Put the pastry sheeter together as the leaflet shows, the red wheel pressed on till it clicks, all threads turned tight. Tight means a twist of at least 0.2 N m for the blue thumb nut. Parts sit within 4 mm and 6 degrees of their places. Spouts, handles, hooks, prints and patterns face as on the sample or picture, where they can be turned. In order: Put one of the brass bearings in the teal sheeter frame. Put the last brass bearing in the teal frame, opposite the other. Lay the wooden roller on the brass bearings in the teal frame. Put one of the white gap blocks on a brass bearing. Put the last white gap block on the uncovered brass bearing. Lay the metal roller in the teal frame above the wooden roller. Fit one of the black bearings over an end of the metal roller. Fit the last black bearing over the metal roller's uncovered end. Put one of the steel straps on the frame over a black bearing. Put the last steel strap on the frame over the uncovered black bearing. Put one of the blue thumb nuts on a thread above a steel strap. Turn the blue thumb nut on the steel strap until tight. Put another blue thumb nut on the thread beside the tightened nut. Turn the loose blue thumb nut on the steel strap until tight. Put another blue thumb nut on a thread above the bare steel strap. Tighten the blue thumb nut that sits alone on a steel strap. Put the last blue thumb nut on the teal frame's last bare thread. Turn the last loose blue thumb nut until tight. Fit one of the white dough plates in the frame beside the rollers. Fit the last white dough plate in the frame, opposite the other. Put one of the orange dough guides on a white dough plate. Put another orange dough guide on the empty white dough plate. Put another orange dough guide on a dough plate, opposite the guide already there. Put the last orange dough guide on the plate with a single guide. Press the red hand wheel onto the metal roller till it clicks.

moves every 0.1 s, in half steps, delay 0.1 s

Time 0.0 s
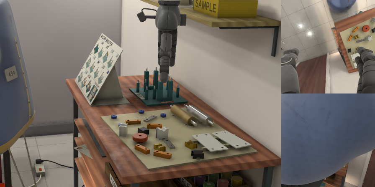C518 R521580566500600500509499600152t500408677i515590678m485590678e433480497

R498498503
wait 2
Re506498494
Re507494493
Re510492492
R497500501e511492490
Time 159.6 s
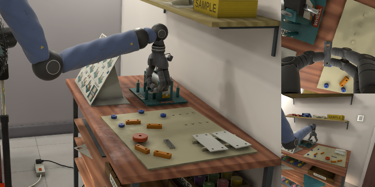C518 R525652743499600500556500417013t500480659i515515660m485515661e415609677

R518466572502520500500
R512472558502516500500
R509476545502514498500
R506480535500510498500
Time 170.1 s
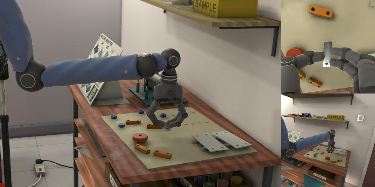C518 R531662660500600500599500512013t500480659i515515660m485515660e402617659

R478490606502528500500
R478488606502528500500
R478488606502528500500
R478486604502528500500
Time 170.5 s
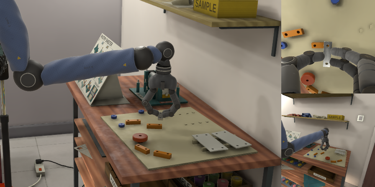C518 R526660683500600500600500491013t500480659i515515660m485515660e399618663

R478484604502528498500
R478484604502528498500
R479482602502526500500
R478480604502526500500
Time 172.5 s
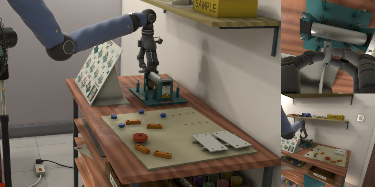C518 R514643796500600500544500410012t500480659i515515660m485515660e422596706

R507486567500512498500
R503494549500508498500
R501498528
R497498510502502500500
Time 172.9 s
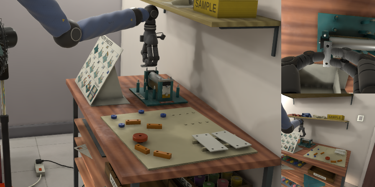C518 R517641812500600499534499406012t500480659i515515660m485515660e426586719

hold
hold
hold
R508496503
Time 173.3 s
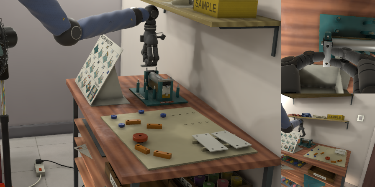C518 R516642813500600500533500406012t500480659i515515660m485515660e426585721

R517498508
R517500508
R511502505
R506502501
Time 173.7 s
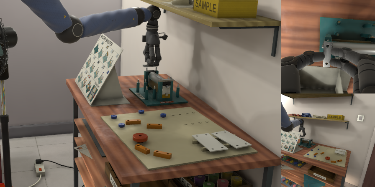C518 R519642814500600500533500406012t500480659i515515660m485515660e428583723

R502504500
R498510498
R498508500
R498508500
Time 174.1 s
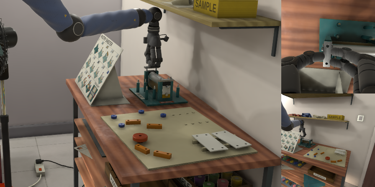C518 R521644815500600500533500406012t500480659i515515660m485515660e428582724

R496508500
R496510498
R498510498
hold
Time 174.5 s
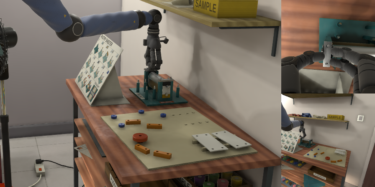C518 R521647815500600500533500406012t500480659i515515660m485515660e427582725

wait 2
R496498498t500504498i500497499m500497499
Rt500501500i500499500m500499500
Rt500498500i500502500m500502500
Rt500497500i500503500m500503500
Rt500495500i500505500m500505500
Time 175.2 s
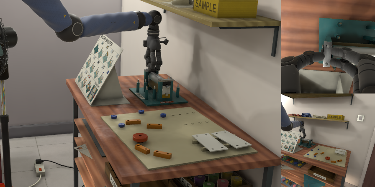C518 R521648815500600500533500406013t500480659i515515660m485515660e427582725

Rt500495500i500507500m500507500
Rt500498500
Ri500503500m500503500
Rt500501500
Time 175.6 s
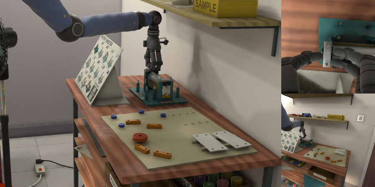C518 R521648815500600500533500406025t500475659i515522660m485522660e427582725

hold
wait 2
R498480500
R498466500
R498460498
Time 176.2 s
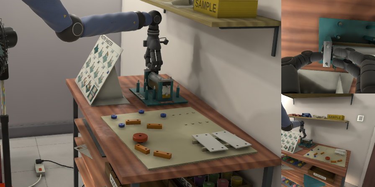C518 R521647815500600500533500406025t500475659i515522660m485522660e427582725

R496464498
R496476500
hold
R498496500
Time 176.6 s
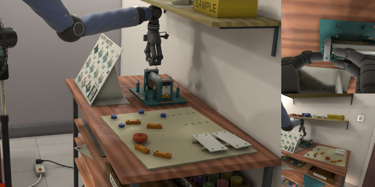C518 R521641815500600500533500406025t500475659i515522660m485522660e428582724

hold
hold
Rt500493507i500508507m500508507
Rt500472519i500529518m500529518
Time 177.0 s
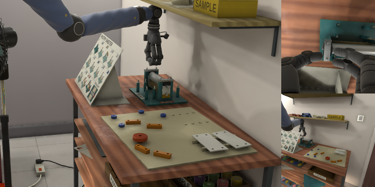C518 R521641815500600500533500406025t500475659i515523661m485523661e429581724

Rt500450519i500546519m500546519
Rt500448510i500553510m500553510
Rt500464501
Rt500478496i500519498m500519498
